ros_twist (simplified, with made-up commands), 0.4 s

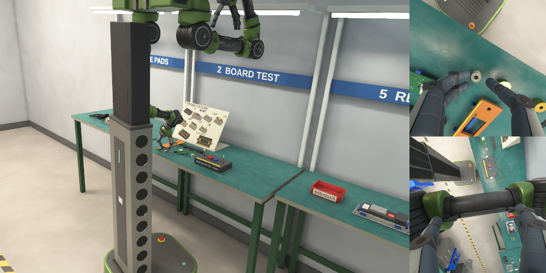R 266 -212 1620, 0 0 -100, 100 0 0, 126, tips 0 -75 146, 12 74 147, -12 74 147. L 279 314 833, 0 0 -100, -58 82 0, 28, tips 0 23 145, 12 -22 147, -12 -22 147. Base. Camera -719 -1320 1572, 60 73 -32, 79 -61 6

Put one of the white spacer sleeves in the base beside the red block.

right_twist: {linear: {x: 0.000, y: 0.000, z: 0.000}, angular: {x: 0.00, y: 0.00, z: 0.00}}
right_gripper: {position: 0.126}
right_thumb: {thumb_x: 0.000, thumb_y: 0.000, thumb_z: 0.000}
right_index: {index_x: 0.000, index_y: 0.000, index_z: 0.000}
right_middle: {middle_x: 0.000, middle_y: 0.000, middle_z: 0.000}
left_twist: {linear: {x: 0.000, y: 0.001, z: -0.026}, angular: {x: 0.00, y: 0.00, z: 0.00}}
left_gripper: {position: 0.028}
left_thumb: {thumb_x: 0.000, thumb_y: 0.000, thumb_z: 0.000}
left_index: {index_x: 0.000, index_y: 0.000, index_z: 0.000}
left_middle: {middle_x: 0.000, middle_y: 0.000, middle_z: 0.000}
cmd_vel: {linear: {x: 0.000, y: 0.000}, angular: {z: 0.000}}
